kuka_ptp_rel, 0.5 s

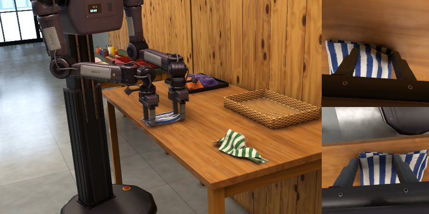R joints 3 -2 -39 82 -23 -86 -10, 354 44 24, -3 0 -100, -95 32 3, 64. L joints -4 2 -3 90 -36 -88 -70, 401 180 23, -4 2 -100, 95 -32 -5, 59. Torso joints 879. Base. Camera 1588 -969 588, -72 63 -30, 67 74 -6

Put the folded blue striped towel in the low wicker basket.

R: PTP_REL {A1 1.11, A2 0.94, A3 -1.10, A4 -0.36, A5 0.53, A6 1.14, A7 0.50}
R: GRIP(46.2)
L: PTP_REL {A1 0.07, A2 0.79, A3 -0.54, A4 -0.11, A5 0.25, A6 2.66, A7 0.32}
L: GRIP(47.5)
